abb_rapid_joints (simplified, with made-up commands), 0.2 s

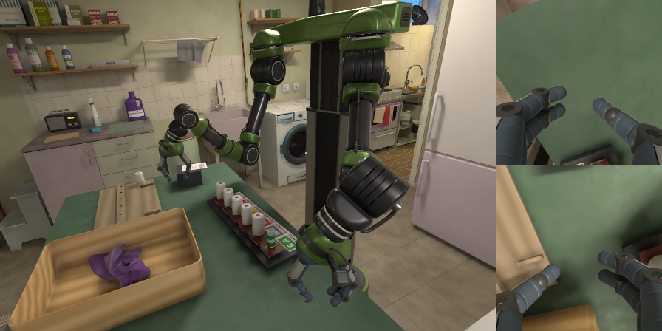R joints -4 21 115 -19 -100 -159, 581 -215 135, -1 0 -100, -90 43 1, 43, tips 0 -31 146, 12 29 146, -12 29 146. L joints 33 34 89 39 -104 125, 598 471 113, 0 0 -100, 77 -63 0, 30, tips 0 24 145, 12 -23 147, -12 -23 147. Torso joints 593. Base. Camera 902 685 529, -55 -74 -38, -78 62 -7
T_ROB_R: MoveAbsJ [-4.5,21.4,114.7,-18.7,-99.8,-159.4], v10, fine, tool0;
T_ROB_R: g_MoveTo 43.1;
T_ROB_R: Set_thumb [0.0,-31.0,145.7];
T_ROB_R: Set_index [11.5,29.5,146.2];
T_ROB_R: Set_middle [-11.5,29.0,146.1];
T_ROB_L: MoveAbsJ [32.6,33.6,89.4,39.2,-104.4,124.5], v10, fine, tool0;
T_ROB_L: g_MoveTo 30.0;
T_ROB_L: Set_thumb [0.0,24.1,145.3];
T_ROB_L: Set_index [11.5,-23.1,146.8];
T_ROB_L: Set_middle [-11.5,-23.1,146.8];
Set_torso [593.0];
Set_base [0.0,0.0,0.0];

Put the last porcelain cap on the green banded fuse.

T_ROB_R: MoveAbsJ [3.7,22.6,111.9,-16.1,-96.9,-162.0], v300, fine, tool0;
T_ROB_R: g_MoveTo 42.8;
T_ROB_R: Set_thumb [0.0,-30.5,145.2];
T_ROB_R: Set_index [11.5,29.7,146.2];
T_ROB_R: Set_middle [-11.5,29.2,146.1];
T_ROB_L: Set_thumb [0.0,24.4,146.1];
T_ROB_L: Set_index [11.5,-23.4,146.9];
T_ROB_L: Set_middle [-11.5,-23.4,146.9];
Set_base [0.0,-0.1,0.0];
